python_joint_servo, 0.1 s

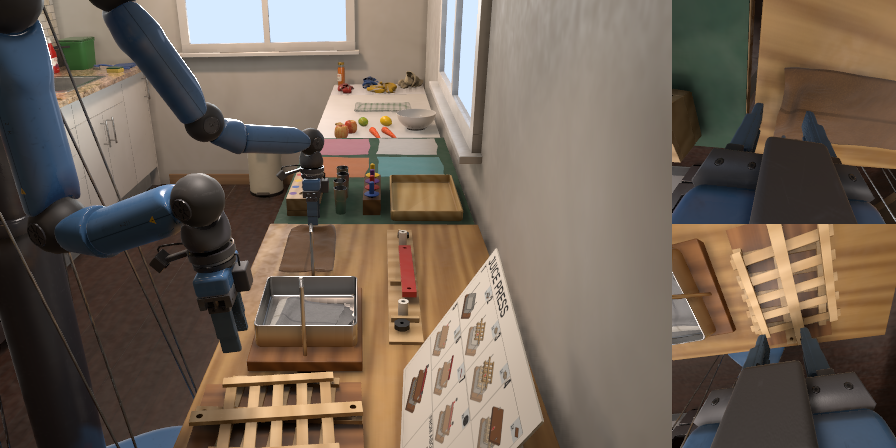R joints 26 -3 117 4 -106 -24, 402 -355 192, 14 0 -99, -1 -100 0, 46. L joints 35 22 56 3 -80 -37, 468 473 39, 0 -7 -100, -3 -100 7, 57. Torso joints 842. Base. Camera 593 -1132 709, -4 92 -40, 100 3 -3
right.servo_j([0.449, -0.058, 2.034, 0.063, -1.851, -0.421])
right.gripper.move(0.046)
left.servo_j([0.614, 0.386, 0.975, 0.059, -1.398, -0.652])
left.gripper.move(0.057)
torso.move(0.842)
base.move(0.000, 0.000, 0.000)

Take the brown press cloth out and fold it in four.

left.servo_j([0.599, 0.366, 1.014, 0.059, -1.416, -0.635])
left.gripper.move(0.062)
